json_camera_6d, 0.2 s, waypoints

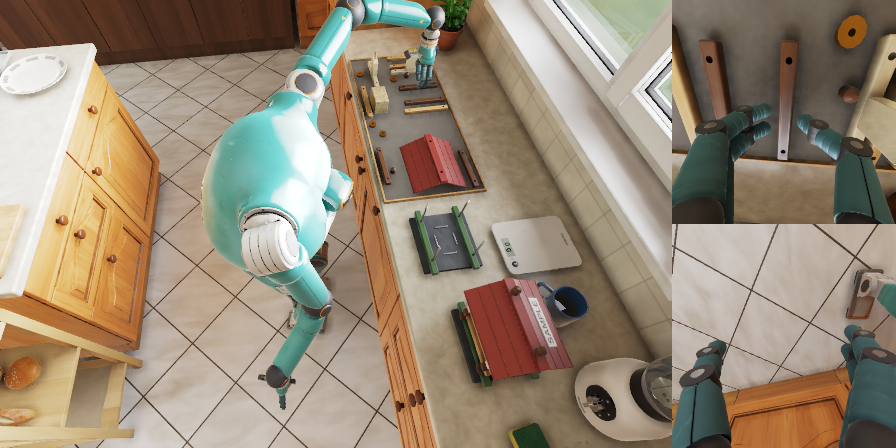R -183 595 1334, 1 50 87, 8 -86 50, 126, tips 0 -75 146, 12 74 147, -12 74 147. L 324 -553 1387, 0 54 84, -14 -83 54, 29, tips 0 23 145, 12 -22 146, -12 -22 146. Base. Camera 1866, 0 -50 -86
{"right": {"position": [-0.183, 0.595, 1.334], "rotation": [-0.996, -0.069, 0.049, 0.084, -0.864, 0.496], "gripper": 0.126, "thumb": [0.000, -0.075, 0.146], "index": [0.012, 0.074, 0.147], "middle": [-0.012, 0.074, 0.147]}, "left": {"position": [0.324, -0.553, 1.387], "rotation": [-0.990, 0.121, -0.074, -0.142, -0.830, 0.539], "gripper": 0.029, "thumb": [0.000, 0.023, 0.145], "index": [0.012, -0.022, 0.146], "middle": [-0.012, -0.022, 0.146]}, "base": [0.000, 0.000, 0.000]}

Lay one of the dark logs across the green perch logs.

{"right": {"position": [-0.183, 0.595, 1.334], "rotation": [-0.997, -0.069, 0.040, 0.080, -0.863, 0.498], "gripper": 0.126, "thumb": [0.000, -0.075, 0.146], "index": [0.012, 0.074, 0.147], "middle": [-0.012, 0.074, 0.147]}, "left": {"position": [0.324, -0.546, 1.400], "rotation": [-0.989, 0.124, -0.074, -0.145, -0.832, 0.535], "gripper": 0.028, "thumb": [0.000, 0.023, 0.145], "index": [0.012, -0.022, 0.146], "middle": [-0.012, -0.022, 0.146]}, "base": [0.000, 0.000, 0.000]}
